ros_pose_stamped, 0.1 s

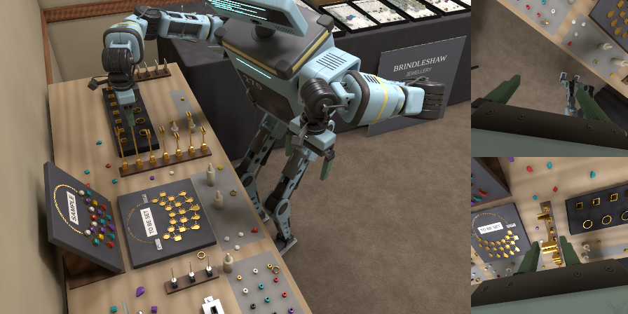R 598 -115 230, -1 0 -100, -36 -93 0, 40. L 382 428 290, 0 0 -100, 0 -100 0, 110. Base. Camera 1048 871 1033, -50 -54 -68, -74 67 2
right_pose: {position: {x: 0.5979, y: -0.1154, z: 0.2298}, orientation: {x: 0.983, y: -0.183, z: -0.007, w: 0.000}}
right_gripper: {position: 0.0402}
left_pose: {position: {x: 0.3823, y: 0.4279, z: 0.2898}, orientation: {x: -1.000, y: -0.001, z: 0.000, w: 0.000}}
left_gripper: {position: 0.1100}
base: {forward: 0.0000, left: 0.0000, turn_left: 0.000}

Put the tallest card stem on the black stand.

right_pose: {position: {x: 0.5980, y: -0.1156, z: 0.2296}, orientation: {x: 0.983, y: -0.183, z: -0.007, w: 0.000}}
right_gripper: {position: 0.0002}
left_pose: {position: {x: 0.3824, y: 0.4279, z: 0.2897}, orientation: {x: -1.000, y: -0.001, z: 0.000, w: 0.000}}
base: {forward: -0.0001, left: -0.0001, turn_left: 0.000}
